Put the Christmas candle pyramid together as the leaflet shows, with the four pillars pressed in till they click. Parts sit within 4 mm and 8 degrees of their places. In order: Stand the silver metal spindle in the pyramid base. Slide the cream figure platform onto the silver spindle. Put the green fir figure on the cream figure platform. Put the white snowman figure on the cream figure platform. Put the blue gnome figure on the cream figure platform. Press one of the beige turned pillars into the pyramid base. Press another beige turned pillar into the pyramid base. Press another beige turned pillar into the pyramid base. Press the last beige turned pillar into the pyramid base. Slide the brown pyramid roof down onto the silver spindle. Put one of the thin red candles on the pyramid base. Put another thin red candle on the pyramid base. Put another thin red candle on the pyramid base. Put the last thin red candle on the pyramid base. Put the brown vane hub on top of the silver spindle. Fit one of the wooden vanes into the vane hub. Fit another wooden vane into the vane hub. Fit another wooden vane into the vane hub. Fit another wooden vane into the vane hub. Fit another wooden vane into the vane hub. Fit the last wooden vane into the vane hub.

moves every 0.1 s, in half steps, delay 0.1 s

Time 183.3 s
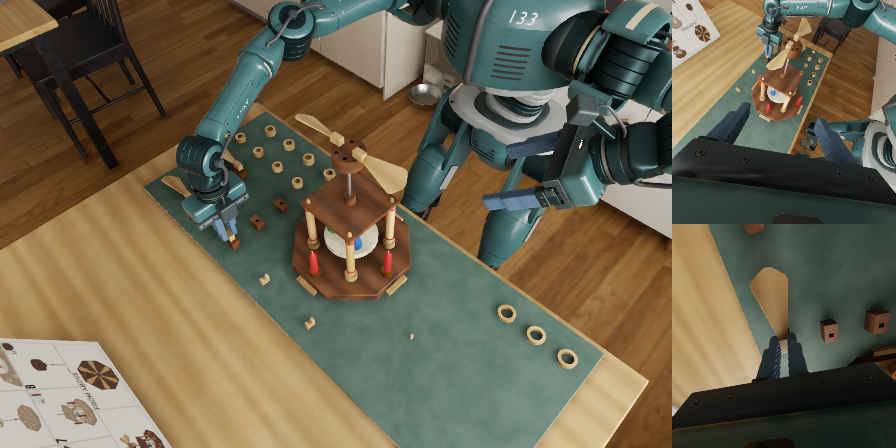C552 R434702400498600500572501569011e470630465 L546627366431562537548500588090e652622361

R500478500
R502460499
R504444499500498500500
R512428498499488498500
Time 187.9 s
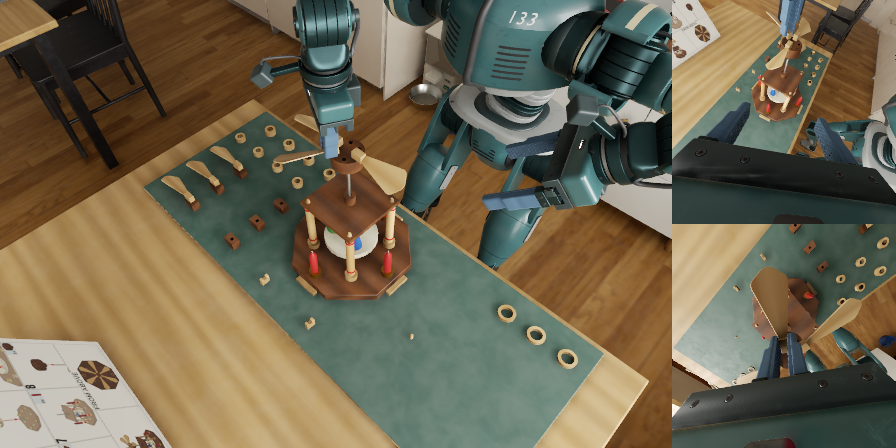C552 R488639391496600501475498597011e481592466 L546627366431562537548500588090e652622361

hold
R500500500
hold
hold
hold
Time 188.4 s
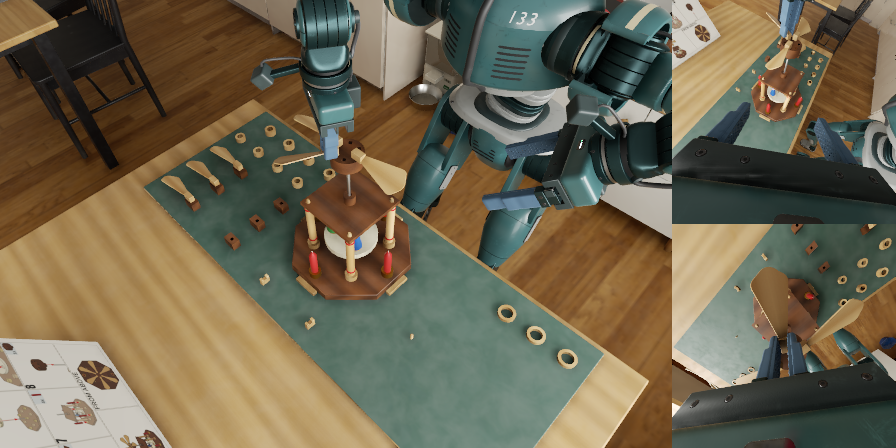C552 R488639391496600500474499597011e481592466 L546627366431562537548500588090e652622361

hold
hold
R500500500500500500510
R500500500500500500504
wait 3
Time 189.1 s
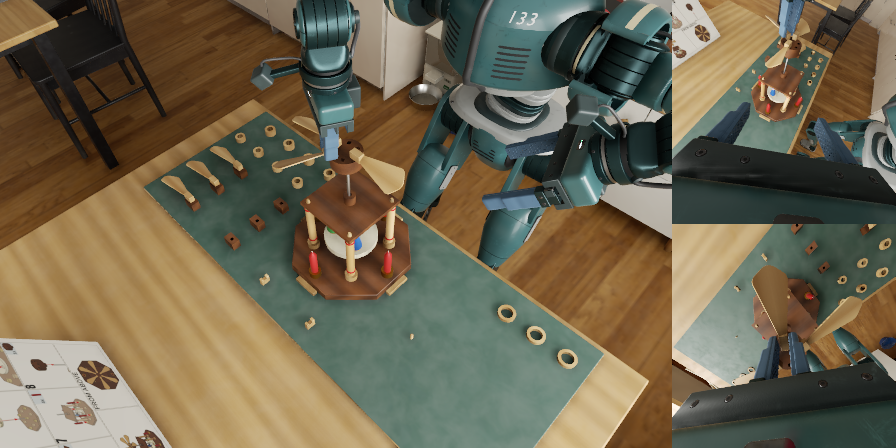C552 R488639391496600500474499597015e481592466 L546627366431562537548500588090e652622361

hold
R500492500
R500480500
R502466499
R501456502
R488458508500502500500
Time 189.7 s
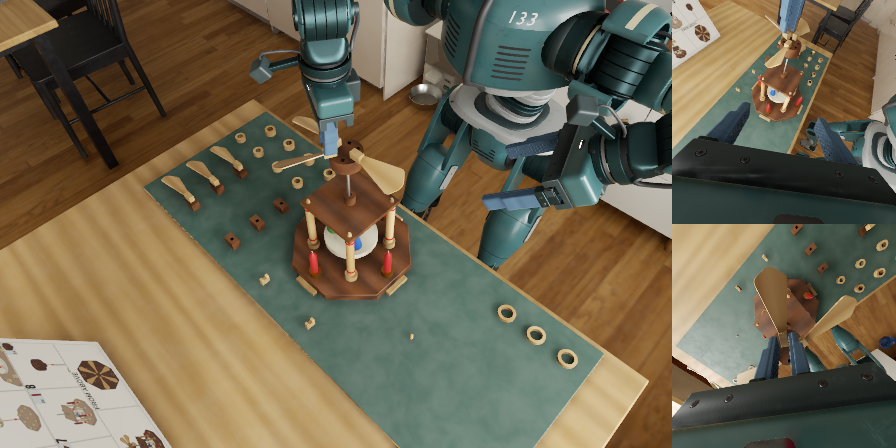C552 R488634391496600500474499597015e483590466 L546627366431562537548500588090e652622361

R468466517500506500500
R441480534500514500500
R424494550500522500500
R418518560500528500500
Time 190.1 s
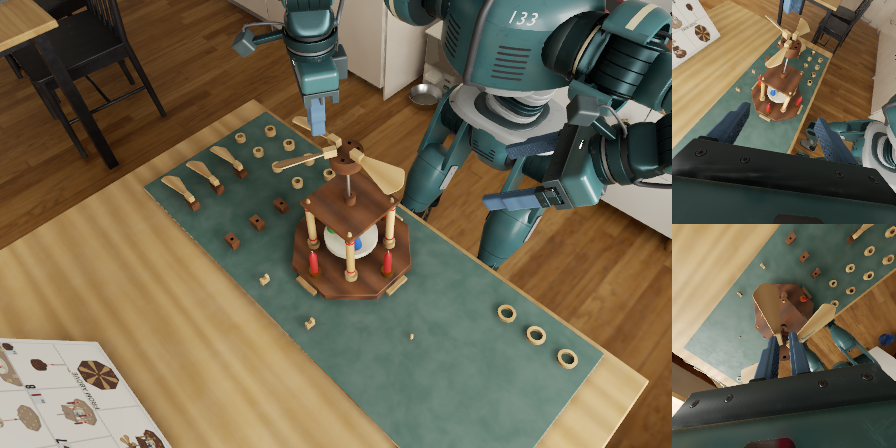C552 R480628396496600500481499598015e479589472 L546627366431561537548500588090e652622361

R422538563500530500511
R428554563501532497500e456516565
R432562562499532498500
R440568561500532500500
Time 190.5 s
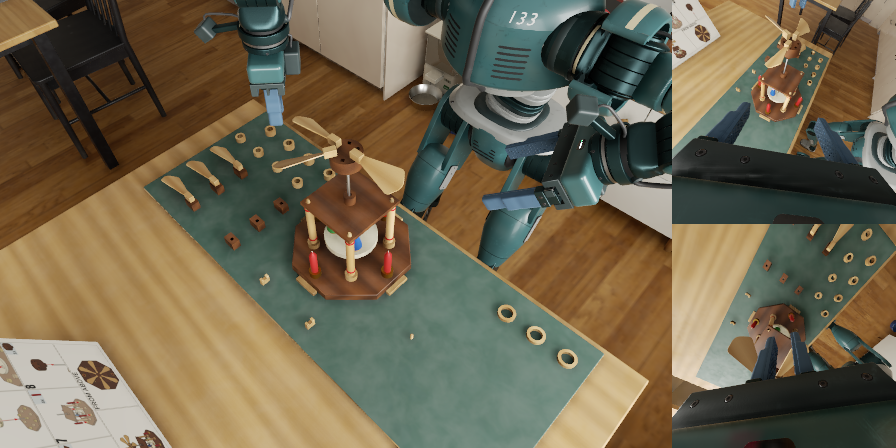C552 R466634408497600501500499600025e471591482 L546627366431561537548500588090e652622361

R446572560500532500500
R448576559500532500500
R449580558500532500500
R453580557499532498500
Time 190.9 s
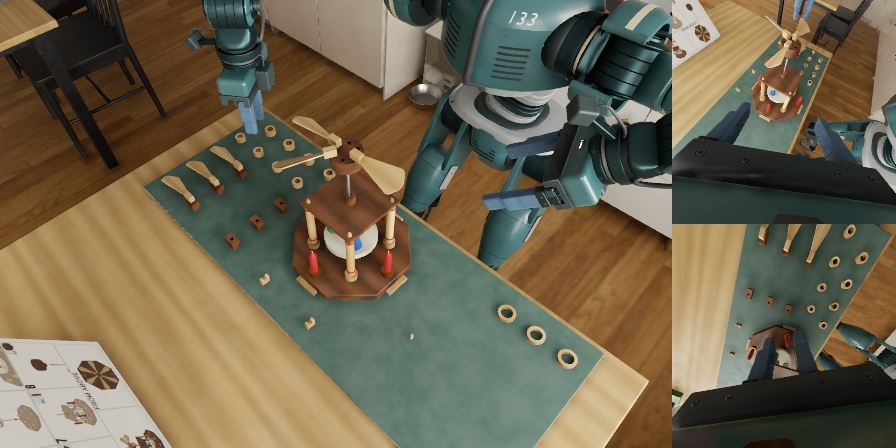C552 R452651422497600501525500597026e462599498 L546627366431561537548500588090e652622361

R455584556499534498500
R457584556500532500500e486528547
R457586556500532500500
R459584555500532500500
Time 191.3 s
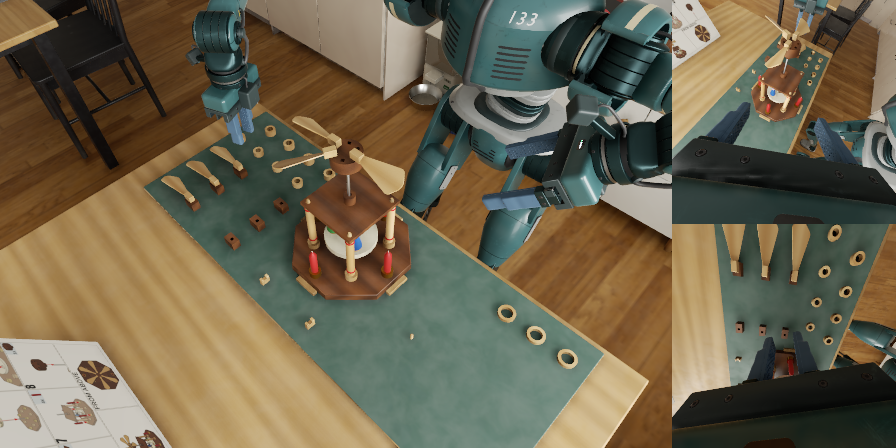C552 R443669434498600501547500588026e459606509 L546627366431562537548500588090e652622361

R461584555500532500500
R464580551498530501500
R469572546498526501500
R476554535500520500500
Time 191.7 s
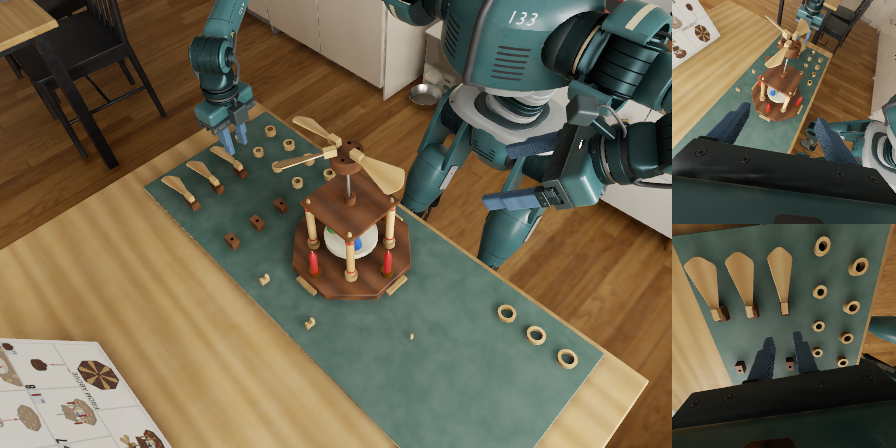C552 R436684444499600501564500577026e457612515 L546627366431562537548500588090e652622361

R483538524500514500500
R491518511
R497506505500502500500
hold
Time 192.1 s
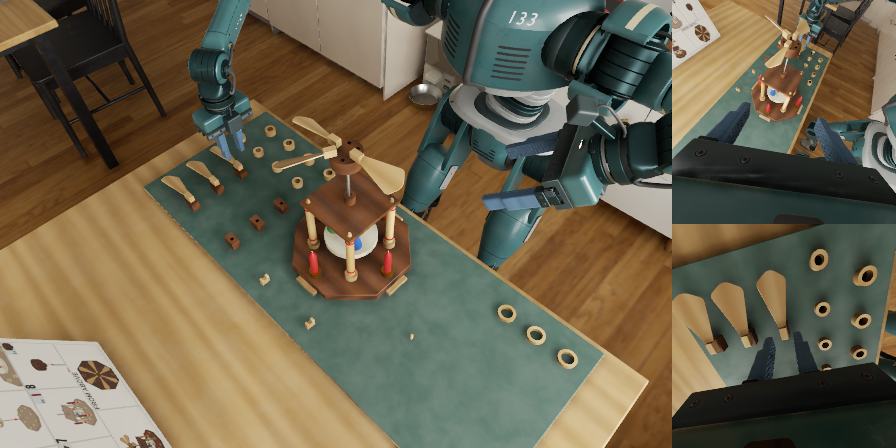C552 R432693450499600500572501570026e457616518 L546627366431562537548500588090e652622361

hold
hold
R501512497
R501526496
R499538496
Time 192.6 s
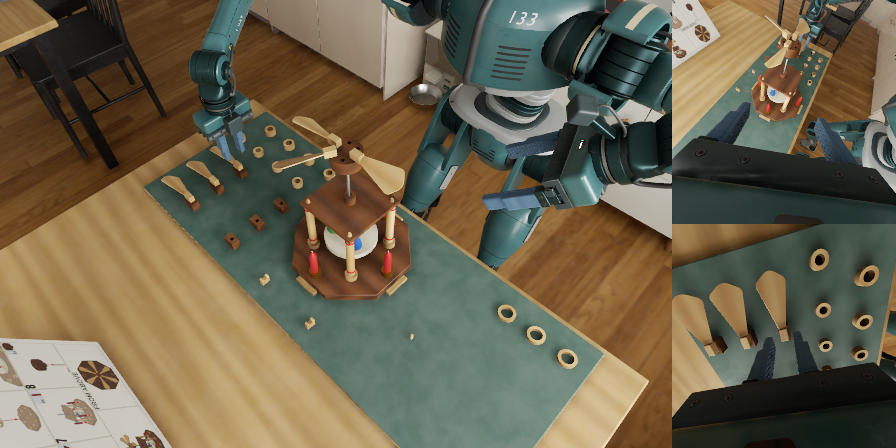C552 R432695449499600500572501570026e456617517 L546627366431562537548500588090e652622361

R499542498
R500532500
R500520500e499500492
Re500496494
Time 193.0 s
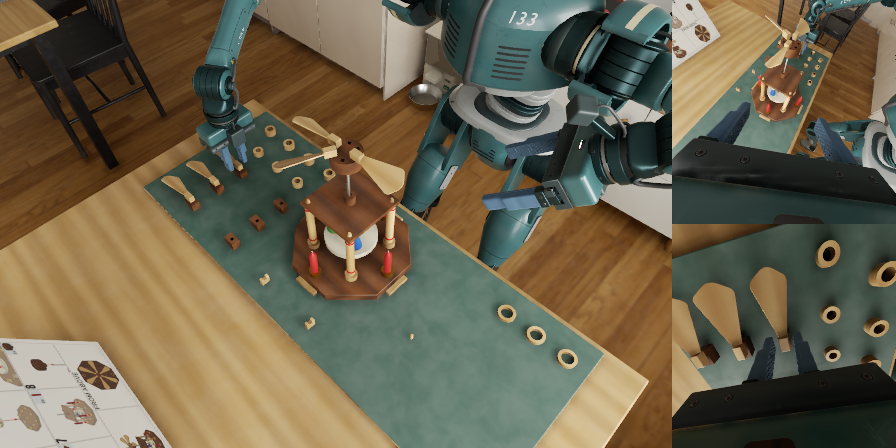C552 R432702449499600500572501570026e456619515 L546627366431562537548500588090e652622361

hold
hold
R500500500500502500474
hold
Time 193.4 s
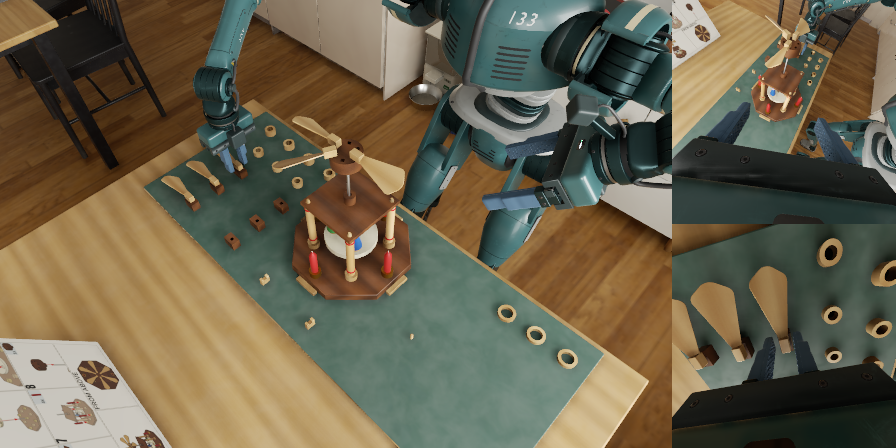C552 R432702449499600500572501570026e456619515 L546627366431562537548500588090e652622361

R500500500
hold
hold
hold
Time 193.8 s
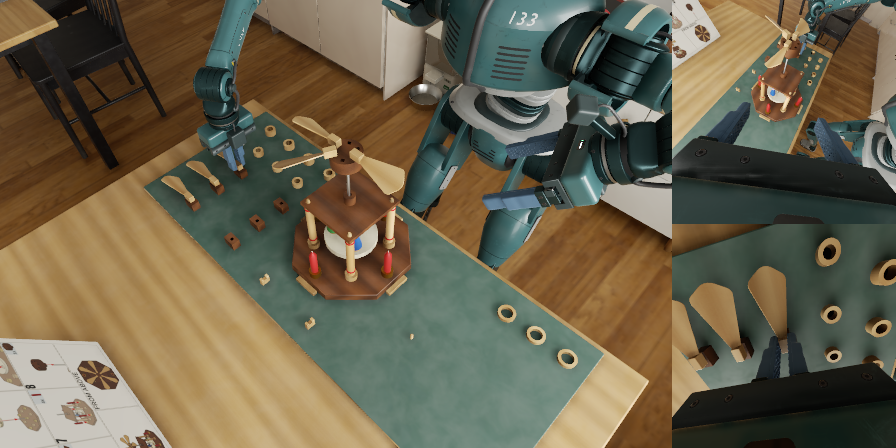C552 R432702449499600501572500569011e456619515 L546627366431562537548500588090e652622361

hold
hold
R497490499
R499478498
R499458498
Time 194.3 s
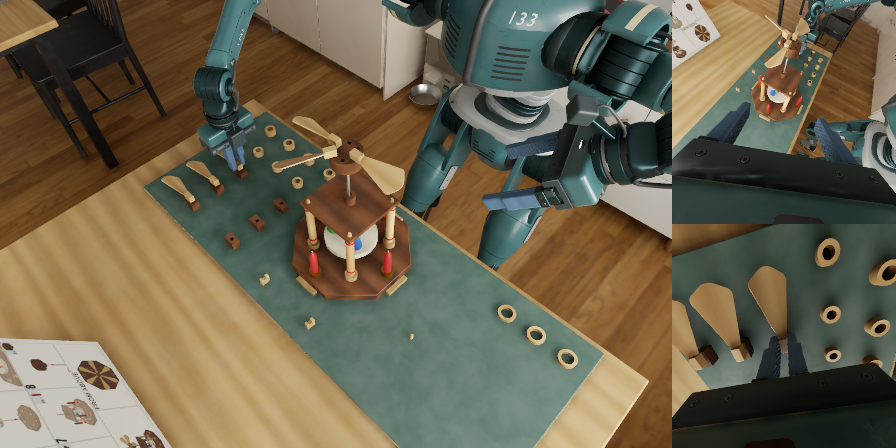C552 R433702449499600501572500569011e456619515 L546627366431562537548500588090e652622361

R501444497498502501500
R510434493500516500500
R524428488502532499500
R538418480503544501500
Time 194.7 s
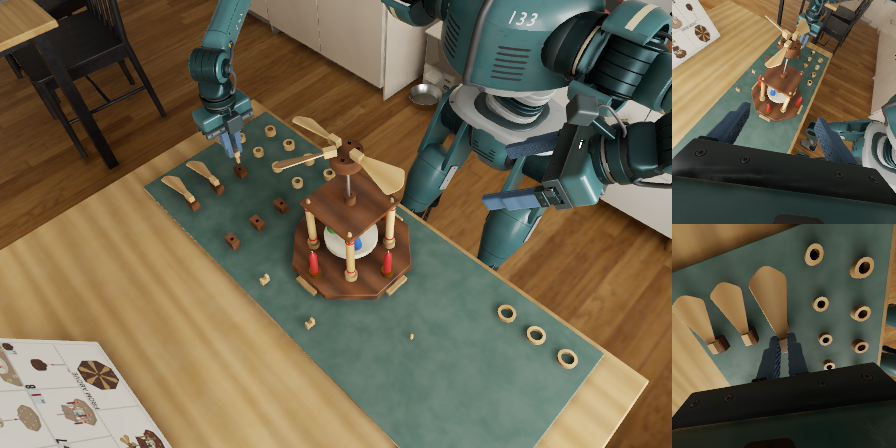C552 R434688448499600501580500561011e457613517 L546627366431562537548500588090e652622361

R545412475503550501500e511452488
R552410471503552501500
R553412470502552499500
R554414466502554499500
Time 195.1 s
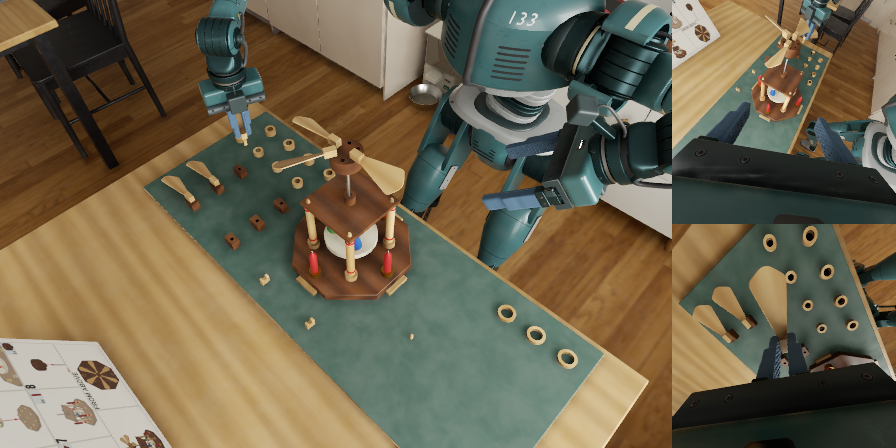C552 R445669442498600502596501528011e460604515 L546627366431562537548500588090e652622361

R554416466504554499500
R557418463504554499500
R559420462502552499500e526446462
R560422458502552499500
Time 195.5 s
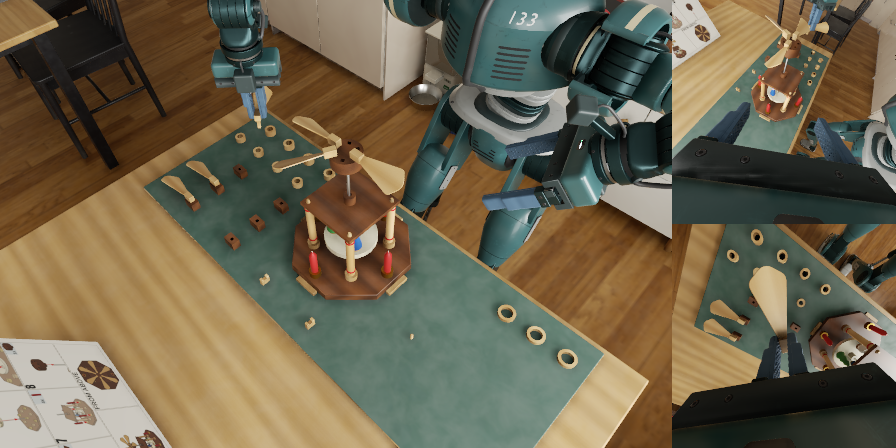C552 R455654435500600504600501494011e462597510 L546627366431562537548500588090e652622361

R562424457502552499500
R565428454504552499500
R566430451502554499500
R567436447501554497500
